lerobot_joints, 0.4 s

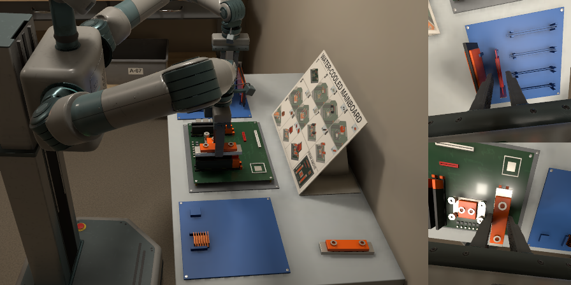R joints 125 24 -120 121 -68 63 77, 483 -85 950, 0 -1 -100, 11 -99 1, 34. L joints 106 62 -98 116 99 -92 -31, 521 350 944, 0 0 -100, -100 -9 0, 30. Torso joints 619. Base. Camera 444 -1229 1863, 2 79 -61, 100 0 4
{"right_j1.pos": 124.8, "right_j2.pos": 23.7, "right_j3.pos": -120.0, "right_j4.pos": 120.6, "right_j5.pos": -68.0, "right_j6.pos": 63.5, "right_j7.pos": 77.0, "right_grip.pos": 26, "left_j1.pos": 105.5, "left_j2.pos": 61.7, "left_j3.pos": -98.5, "left_j4.pos": 116.2, "left_j5.pos": 98.7, "left_j6.pos": -91.6, "left_j7.pos": -30.9, "left_grip.pos": 23, "t1.pos": 618.6, "forward.pos": 0.0, "left.pos": 0.0, "turn_left.pos": 0.0}

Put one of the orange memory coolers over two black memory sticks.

{"right_j1.pos": 123.7, "right_j2.pos": 23.5, "right_j3.pos": -120.6, "right_j4.pos": 121.0, "right_j5.pos": -69.2, "right_j6.pos": 62.5, "right_j7.pos": 77.8, "right_grip.pos": 19, "left_j1.pos": 105.6, "left_j2.pos": 61.8, "left_j3.pos": -98.5, "left_j4.pos": 116.3, "left_j5.pos": 98.7, "left_j6.pos": -91.6, "left_j7.pos": -30.9, "left_grip.pos": 23, "t1.pos": 618.7, "forward.pos": 0.0, "left.pos": 0.0, "turn_left.pos": 0.0}
